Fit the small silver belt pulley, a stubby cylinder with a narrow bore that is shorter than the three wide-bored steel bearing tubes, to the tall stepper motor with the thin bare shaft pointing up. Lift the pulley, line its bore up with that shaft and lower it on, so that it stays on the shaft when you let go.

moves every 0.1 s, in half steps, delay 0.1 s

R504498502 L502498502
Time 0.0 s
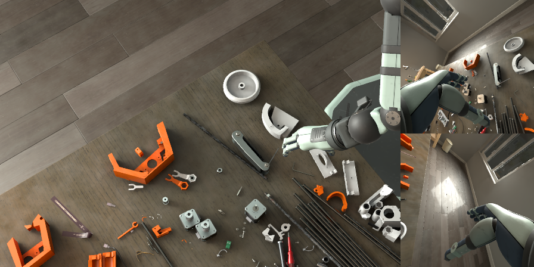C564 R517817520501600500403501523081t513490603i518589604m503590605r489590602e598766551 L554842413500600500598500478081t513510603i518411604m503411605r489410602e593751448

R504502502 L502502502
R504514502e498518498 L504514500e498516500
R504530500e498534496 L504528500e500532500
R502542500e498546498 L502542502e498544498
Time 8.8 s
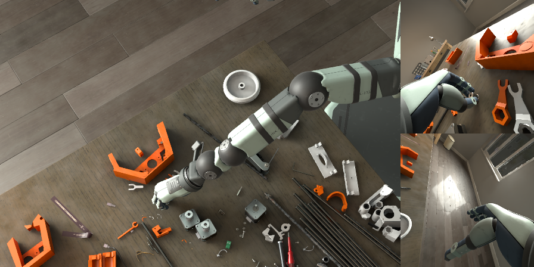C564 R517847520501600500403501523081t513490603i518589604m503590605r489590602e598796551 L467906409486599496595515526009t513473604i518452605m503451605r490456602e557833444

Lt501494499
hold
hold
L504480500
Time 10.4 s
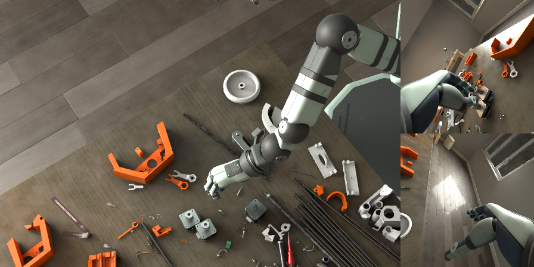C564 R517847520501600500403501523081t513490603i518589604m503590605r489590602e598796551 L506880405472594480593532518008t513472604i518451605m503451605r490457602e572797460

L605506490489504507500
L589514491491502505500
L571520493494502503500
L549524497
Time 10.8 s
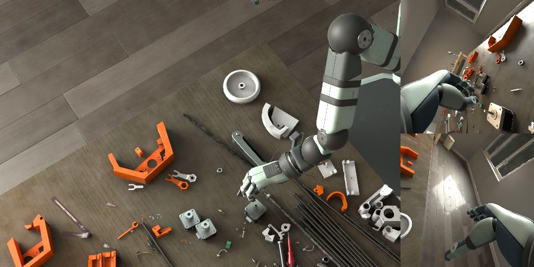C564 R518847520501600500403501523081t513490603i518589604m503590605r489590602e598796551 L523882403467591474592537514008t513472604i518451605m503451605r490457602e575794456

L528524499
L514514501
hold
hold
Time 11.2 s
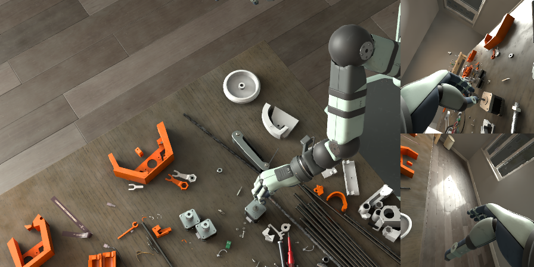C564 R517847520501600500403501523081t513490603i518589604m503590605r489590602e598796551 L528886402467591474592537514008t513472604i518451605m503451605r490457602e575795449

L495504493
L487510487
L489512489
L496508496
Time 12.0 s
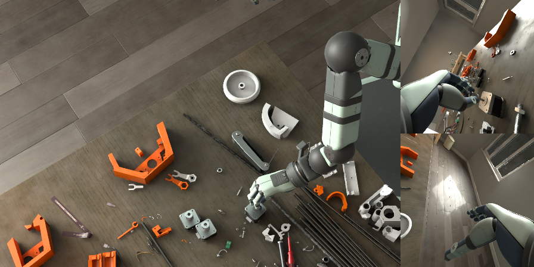C564 R517847520501600500403501523081t513490603i518589604m503590605r489590602e598796551 L526889400467591474592538514008t513472604i518451605m503451605r490457602e573798447

L498502496
L498504496502500498500
L496504496509500491500
L497502494516500483500
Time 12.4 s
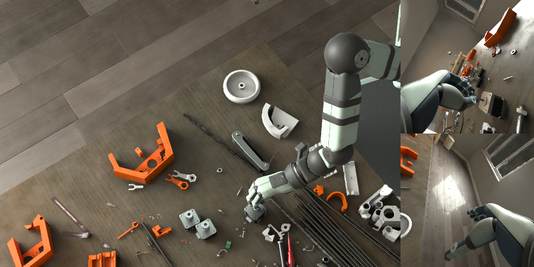C564 R517847520501600500403501523081t513490603i518589604m503590605r489590602e598796551 L525889399467591475592537514008t513472604i518451605m503452605r490457602e573798446

L497498494520500480500
L498496496522500480500
L498496496520500480500
L498498496518500480500
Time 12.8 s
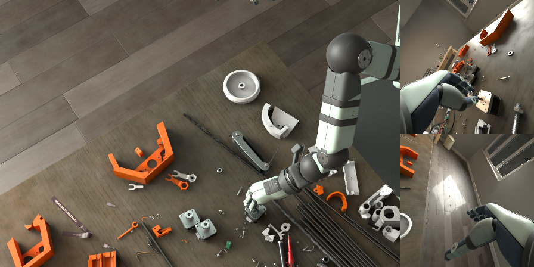C564 R517847520501600500403501523081t513490603i518589604m503590605r489590602e598796551 L524890399481598490596520518008t513472604i518451605m503452605r490457602e574797446

L500500498511500487500
L502500500
L504500502
hold
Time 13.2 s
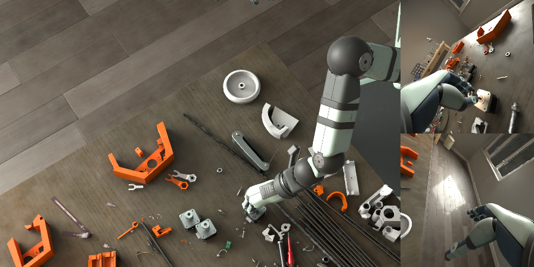C564 R517847520501600500403501523081t513490603i518589604m503590605r489590602e598796551 L524890398489599497597512519008t513472604i518451605m503452605r490457602e574797444

hold
hold
L502506500e490512501
L502514500
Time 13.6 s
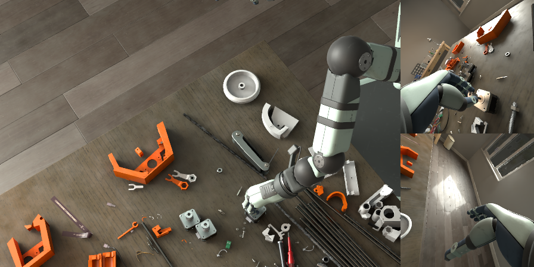C564 R517847520501600500403501523081t513490603i518589604m503590605r489590602e598796551 L524890398489599496597512519008t513472604i518451605m503452605r490457602e574797444

L500516502
L502514502
L502512502
L502508502
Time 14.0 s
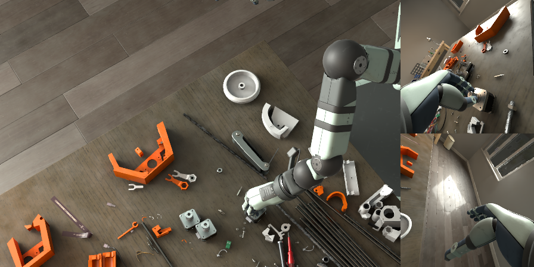C564 R517847520501600500403501523081t513490603i518589604m503590605r489590602e598796551 L524894398489599496597511519008t513472604i518451605m503452605r490457602e572800443

hold
L502500500t501496499m500501500
hold
hold
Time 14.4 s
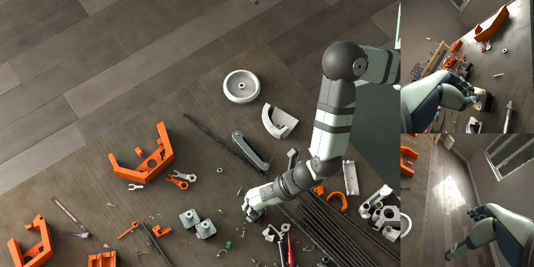C564 R517847520501600500403501523081t513490603i518589604m503590605r489590602e598796551 L524895398489599496597512519008t513472604i518451605m503452605r490457602e572800443

Lt501497499i499502499
Lt500499500i500501500m500501500
Lt500501500i500499500m500499500
Lr500499500
Lt500501500i500499500m500498500r500498500
Lt500501500i500499500
Lt500503500i500497500m500497500r500496500
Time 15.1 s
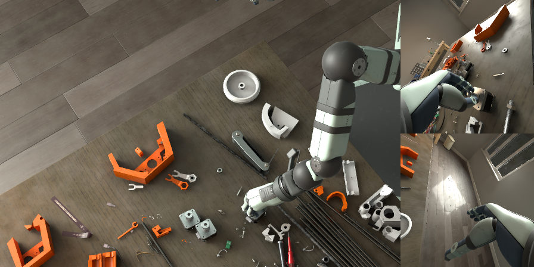C564 R517847520501600500403501523081t513490603i518589604m503590605r489590602e598796551 L524895398489599496597512519011t513473605i518450605m503450606r490456602e572801443

Lt500506500i500493500m500493500r500493500
Lt500508500i500491500m500491500r500488500
Lt500505500r500491500
Lr500492500
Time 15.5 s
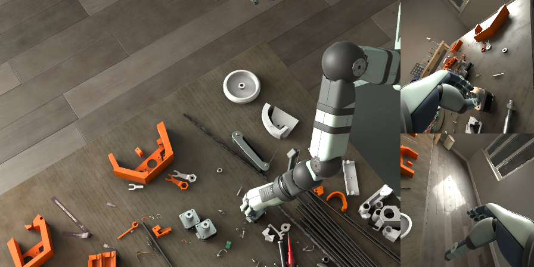C564 R517847520501600500403501523081t513490603i518589604m503590605r489590602e598796551 L524895398489599496597512519022t513478605i518444605m503444606r490449602e572801443

Lr500495500
hold
hold
L502496502
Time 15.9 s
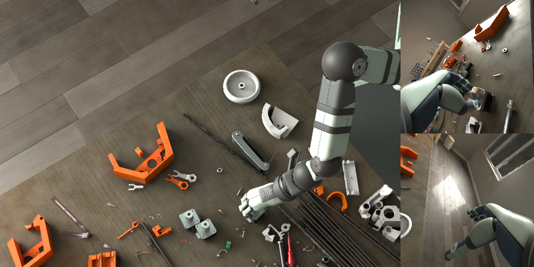C564 R517847520501600500403501523081t513490603i518589604m503590605r489590602e598796551 L524895398489599496597512519028t513481605i518440605m503440606r490440602e572801443

L502484502
L504468500
L504450500
L508436503502498500500
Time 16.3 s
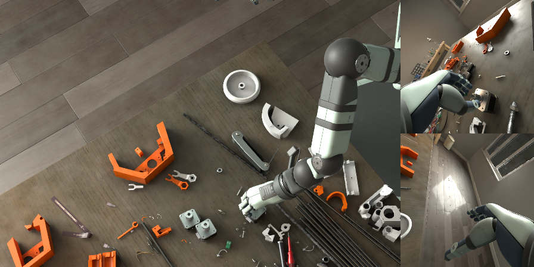C564 R517847520501600500403501523081t513490603i518589604m503590605r489590602e598796551 L524889398489599496597512519028t513481605i518440605m503440606r490440602e574797445

L520422506
L535416508
L551426509
L557446512
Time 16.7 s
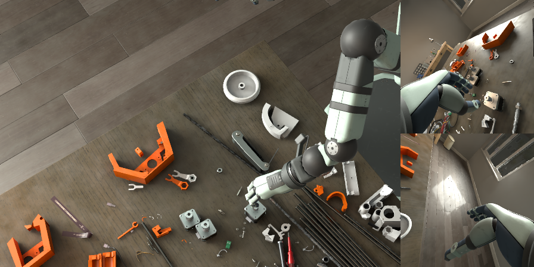C564 R517847520501600500403501523081t513490603i518589604m503590605r489590602e598796551 L529875399489599497597512520028t513481605i518440605m503440606r490440602e580790449

L551464511
L539476508
L524488504
hold
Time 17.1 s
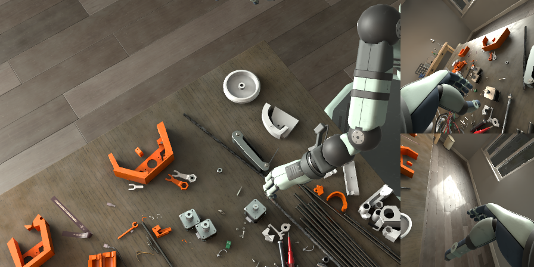C564 R517847520501600500403501523081t513490603i518589604m503590605r489590602e598796551 L538868401489599497597512520028t513481605i518440605m503440606r490440602e588783453

hold
hold
hold
hold
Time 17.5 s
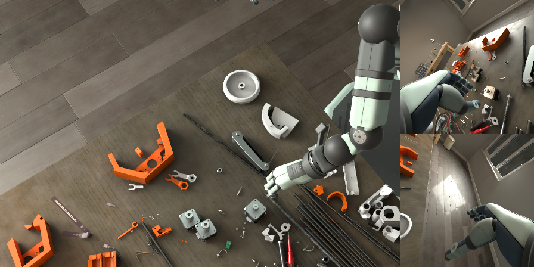C564 R517847520501600500403501522081t513490603i518589604m503590605r489590602e598796551 L539868401489599497597512520028t513481605i518440605m503440606r490440602e589783453

hold
hold
hold
hold
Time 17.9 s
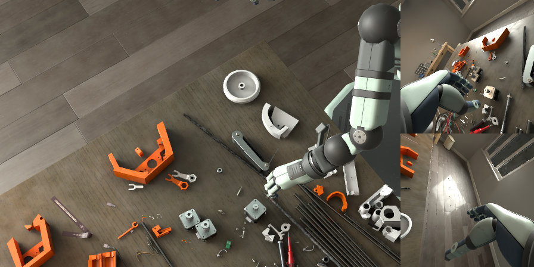C564 R517847520501600500403501523081t513490603i518589604m503590605r489590602e598796551 L539868401489599497597512520028t513481605i518440605m503440606r490440602e589783453

hold
hold
hold
hold
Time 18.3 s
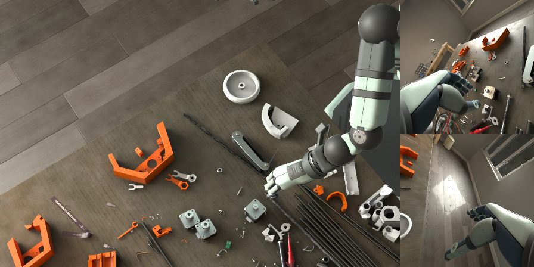C564 R517847520501600500403501523081t513490603i518589604m503590605r489590602e598796551 L539868401489599497597512520028t513481605i518440605m503440606r490440602e589783453

done
